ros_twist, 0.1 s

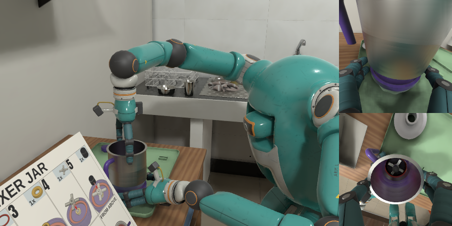R 580 50 154, 1 1 -100, 1 -100 -1, 98, tips 0 -58 146, 12 57 147, -12 57 146. L 574 57 38, 61 -75 -26, -76 -64 7, 116, tips 0 67 146, 12 -66 146, -12 -66 147. Base. Camera 669 868 533, -24 -92 -32, -97 25 0

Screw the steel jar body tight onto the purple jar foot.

right_twist: {linear: {x: 0.003, y: -0.007, z: -0.005}, angular: {x: -0.03, y: 0.00, z: -0.11}}
right_gripper: {position: 0.083}
right_thumb: {thumb_x: 0.000, thumb_y: 0.000, thumb_z: 0.000}
right_index: {index_x: 0.000, index_y: 0.000, index_z: 0.000}
right_middle: {middle_x: 0.000, middle_y: 0.000, middle_z: 0.000}
left_twist: {linear: {x: -0.001, y: -0.007, z: 0.000}, angular: {x: 0.00, y: 0.00, z: 0.00}}
left_gripper: {position: 0.106}
left_thumb: {thumb_x: 0.000, thumb_y: -0.064, thumb_z: 0.000}
left_index: {index_x: 0.000, index_y: 0.060, index_z: 0.000}
left_middle: {middle_x: 0.000, middle_y: 0.062, middle_z: 0.000}
cmd_vel: {linear: {x: 0.000, y: 0.000}, angular: {z: 0.00}}
